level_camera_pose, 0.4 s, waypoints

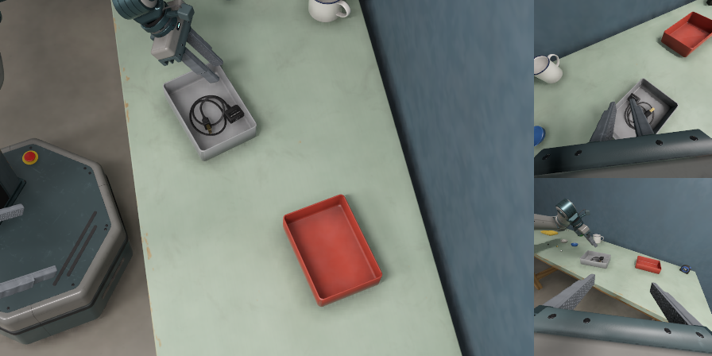R -417 1364 538, 78 42 47, 53 -2 -85, 128. L -118 1508 994, 55 83 -9, -17 0 -99, 32. Camera 1639, 0 90 44, 100 0 0
R396841385578542547553498415128 L471877498555583491483500401032

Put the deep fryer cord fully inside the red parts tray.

L468897498
